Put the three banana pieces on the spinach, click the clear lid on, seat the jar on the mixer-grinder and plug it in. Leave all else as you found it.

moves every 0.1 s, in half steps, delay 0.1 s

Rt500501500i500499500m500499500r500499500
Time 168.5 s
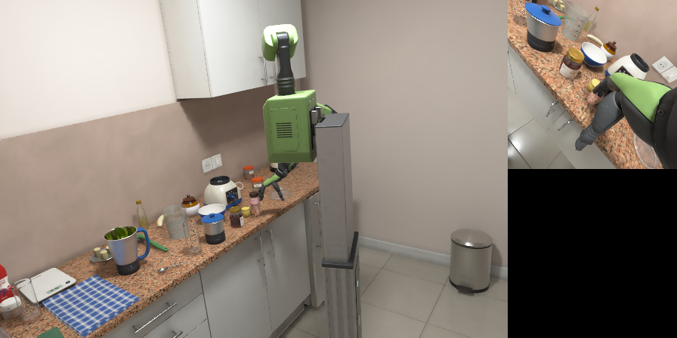C516 R505677699500600500405500531096t515488623i521606624m504606625r487607622e581578698

R499498498500492500500t500509501i500491501m500491500r500491500
R501498497500480500500t500512501i500487501m500488500r500488500
R503496498500466500500t500515501i500487501m500488500r500488500
R503496498500454500500t500513500i500488500m500488500r500488500
R504492495500446500500t500512500i500489500m500488500r500488500
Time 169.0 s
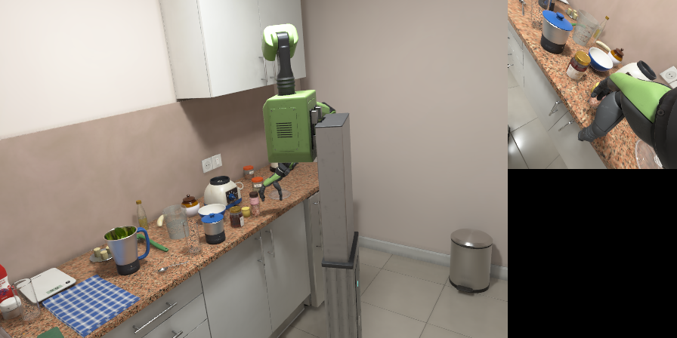C516 R506676699500600500401500510069t515505625i521588626m504591625r488591622e577573701

R507490492497442499500t500511500i500490500m500488500r500488500
R499488487496466500500t500505500i500496500m500495500r500495500
R488490484495508498500t500503500i500496500m500495500r500495500
R481494483495542498500t500499500i500499500m500499500
R485496485496558500500t501514498i500491499m500495499
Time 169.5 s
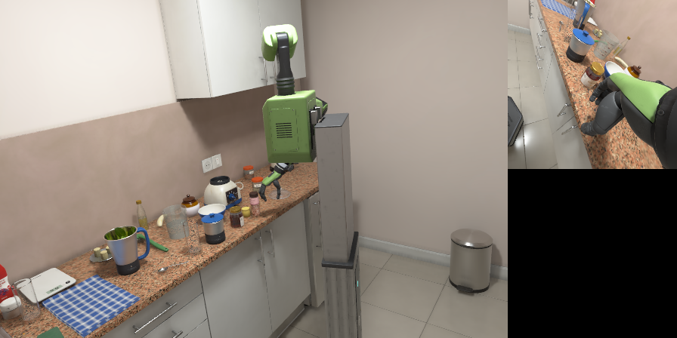C516 R504674696501600497400501498049t515514624i521579626m504579625r488578622e573568705

R487498489495562503500t500502500i500499500m500498500
R488496491495562503500t501514498i500492499m500495499
R486496492496560505500t499495500i500503500m500501500
R484494488497560506500
R478490480494558510500t499492501
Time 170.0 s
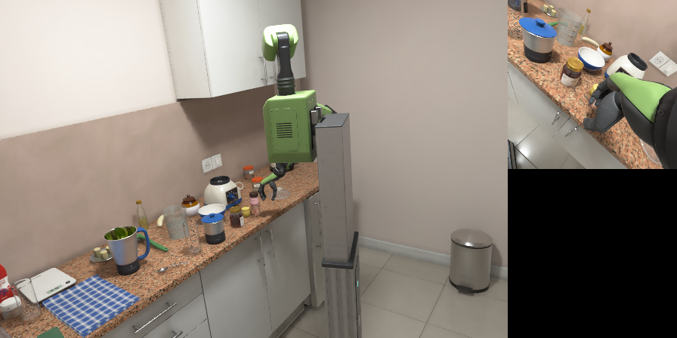C516 R500673693495600493413499550041t515520624i521575625m504577625r488578622e583582695

R468484472489552513500
R452474458479538523500
R438462446470524533500
R432450440463516541500
R432446440460516543500
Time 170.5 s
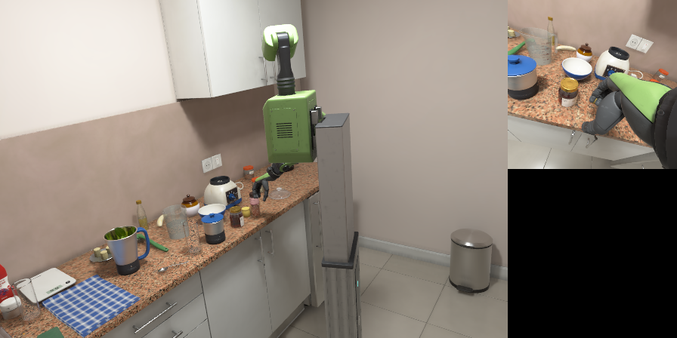C516 R487665681469592478434496575046t515516624i521577625m504577625r488578622e587595684

R434442439460516543500
R435436440460514543500
R435428445464512543500
R434426452470512540500
R440430462476512534500
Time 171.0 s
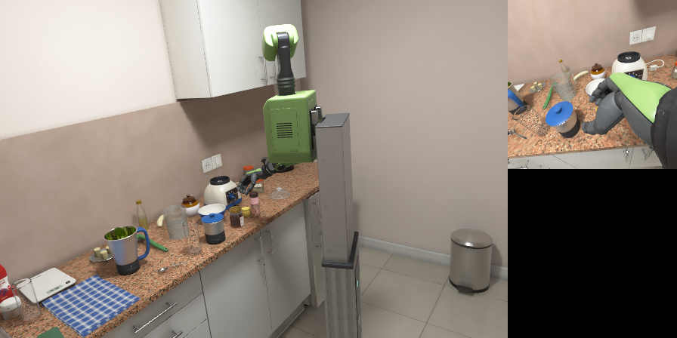C516 R469647666436564457444500583046t515516624i521577625m504577625r488578622e587607674

R451434474483510528500
R464446486489508518500
R476458493494506510500
R485476497497504506500
hold
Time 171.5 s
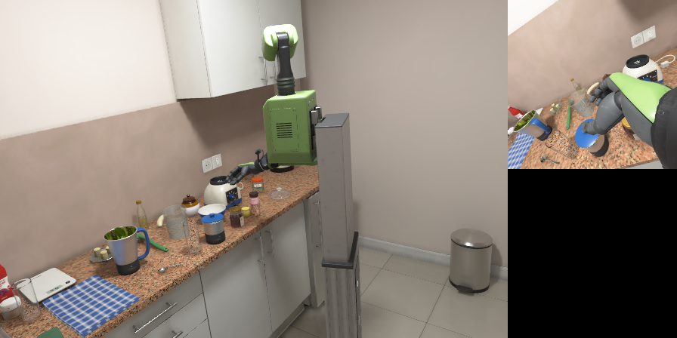C516 R460634662424549457450500587046t515516624i521577625m504577625r488578622e582615668

hold
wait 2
R500500500t500496501i499505501m500494498r500498499
Rt500487502i497515502m500480487r500484493
Rt501478500i496523500m501469467r501470477
Rt501478498i496521497m502476459r502469459
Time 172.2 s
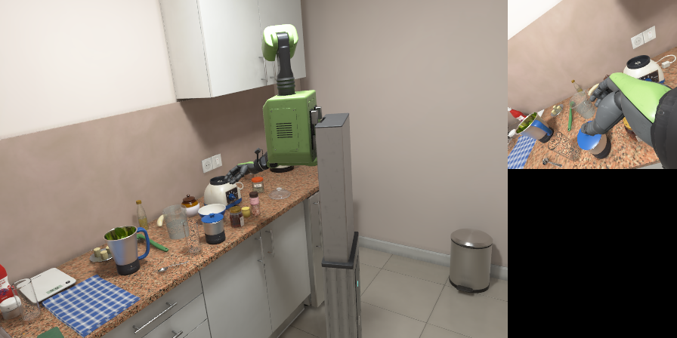C516 R460634662424549457450500587053t515507626i519589627m504562615r487566617e582615667

Rt500485497i497512497m502488470r503481459
Rt500493498m501498484
Rm500500493
Rm500500496r500500494
Rr500500495
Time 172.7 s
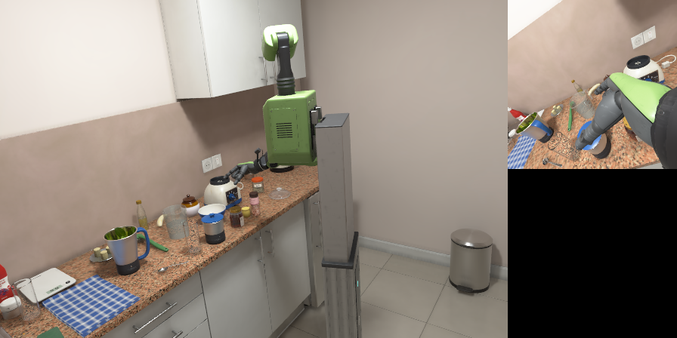C516 R460634662424549457450500587071t515488623i515605624m506544575r490540571e582615667

hold
hold
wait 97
B500500501
B502500510
B506500525
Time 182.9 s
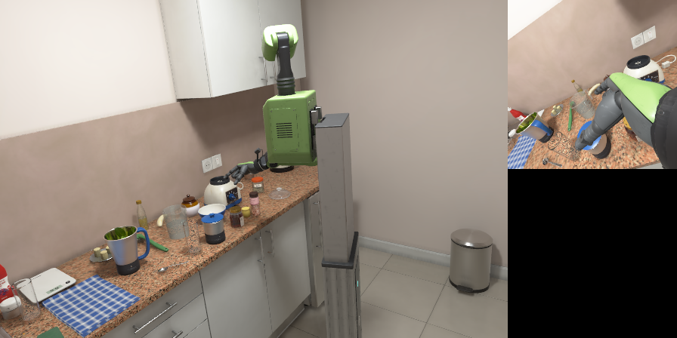C516 R459634662424549456450500586071t515488623i515606624m506543574r490540566e582615668

B510500543
B513501557
B515501568
B516501573
B517501573
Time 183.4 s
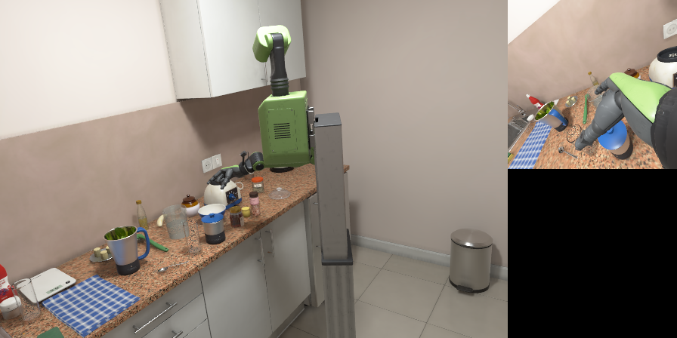C516 R438634645435549442433500575071t515488623i515606624m506543574r490540566e557615675

B516501570
B514501562
B511501550
B508500533
B504500516
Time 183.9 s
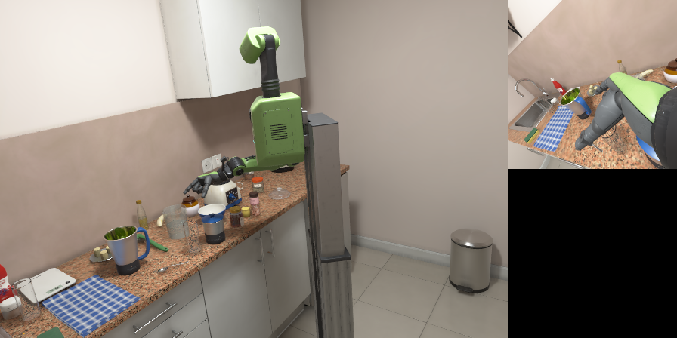C516 R421634625448549430420500560071t515488623i515605624m506543574r490540566e532615678

B504500510
B508500518
B516501534
B523501550
B529502562
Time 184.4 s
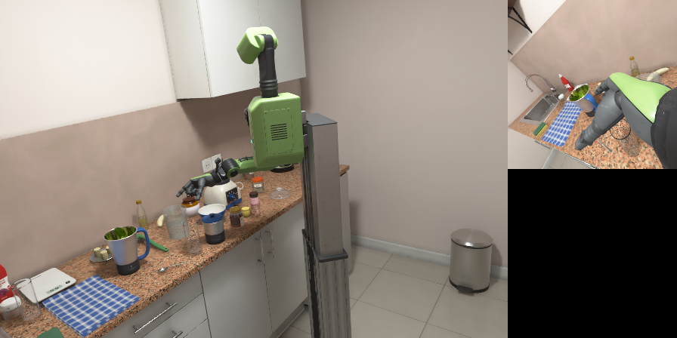C516 R411634611456548424414500550071t515488623i515606624m506543574r490540566e517615677

B533502570
B536502574
R503498498 B536502574
B534502573
B530502566
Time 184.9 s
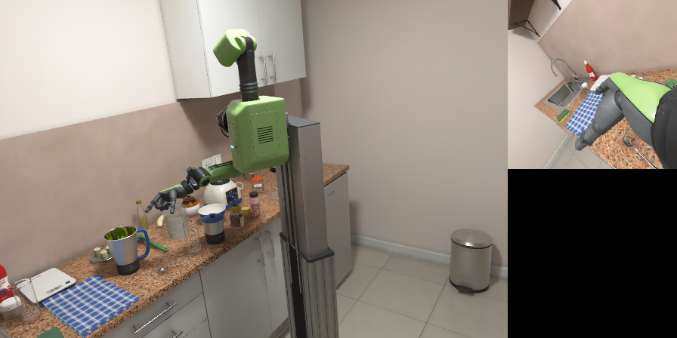C516 R391634579475549416404500529071t515488623i515606624m506543574r490540566e477615667

B526502556
B520501542
B513501526
hold
hold
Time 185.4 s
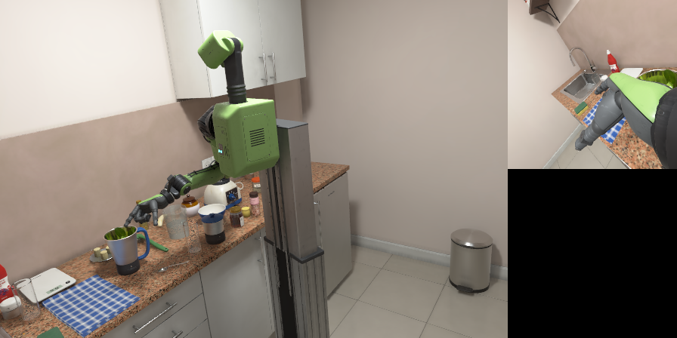C516 R384634559486549414401500516071t515488623i515606624m506543574r490540566e457615658

hold
R501500502
hold
hold
hold
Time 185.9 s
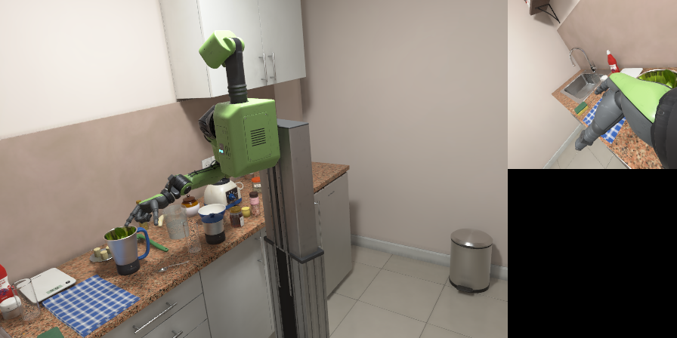C516 R384634560486549414401500516071t515488623i515606624m506543574r490540566e457615659

hold
hold
hold
hold
hold
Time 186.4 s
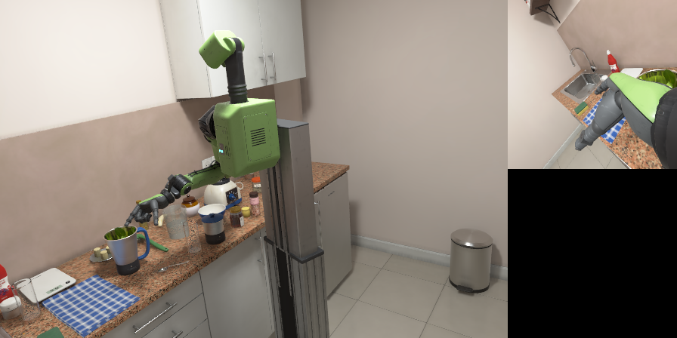C516 R385634560486549414401500516071t515488623i515606624m506543574r490540566e457615659

hold
hold
hold
hold
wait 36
R500506500
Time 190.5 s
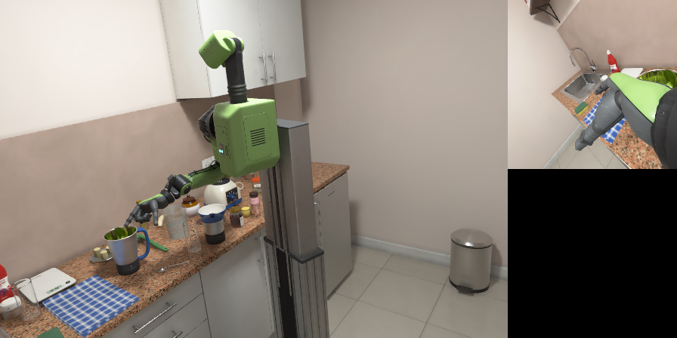C516 R385634560486549414401500516071t515488623i515606624m506543574r490540566e457615659

R500518500e500518500
R500534500e498534501
R500548500e502548499
R499554498e509550495
R500552500e507550496
